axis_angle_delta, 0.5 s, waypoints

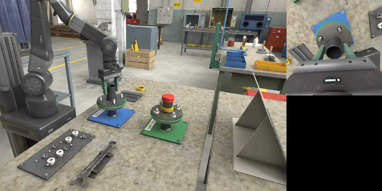R 415 126 149, 0 0 -100, -34 -94 0, 62. Base. Camera 910 -653 523, -35 85 -40, 92 39 3

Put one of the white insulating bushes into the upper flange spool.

position: -0.2 -0.7 4.9; rotation: -0.73 0.50 -0.46 0.1
base: 0.0 0.0 0.0
